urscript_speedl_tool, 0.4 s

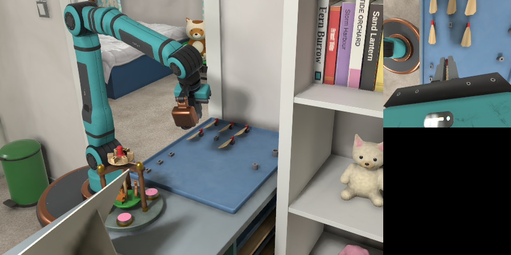R -11 552 1306, 12 93 35, 95 0 -31, 7. Camera 1494, -2 42 91, 100 6 0

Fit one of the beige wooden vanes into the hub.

speedl(in_tool([-0.207, -0.079, -0.191, 0.20, -0.03, -0.56]), a=5)
rq_move(254)
